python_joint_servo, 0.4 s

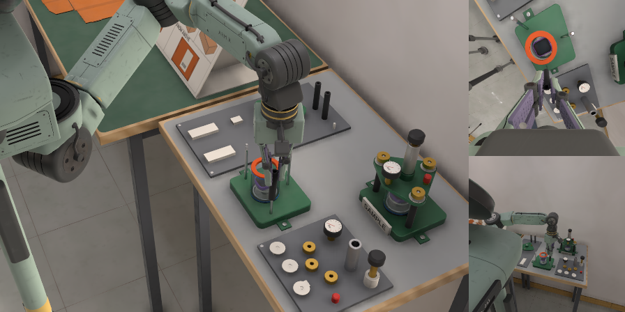R joints -31 114 74 114 -118 -94 -148, 574 -216 129, 0 0 -100, 88 -48 0, 11. Torso joints 590. Base. Camera 64 -927 1005, 37 62 -69, 86 -50 1
arm.servo_j([-0.545, 1.982, 1.293, 1.984, -2.057, -1.641, -2.582])
arm.gripper.move(0.011)
torso.move(0.590)
base.move(0.000, 0.000, 0.000)

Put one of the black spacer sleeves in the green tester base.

arm.servo_j([-0.545, 1.938, 1.358, 2.040, -1.991, -1.583, -2.603])
arm.gripper.move(0.009)
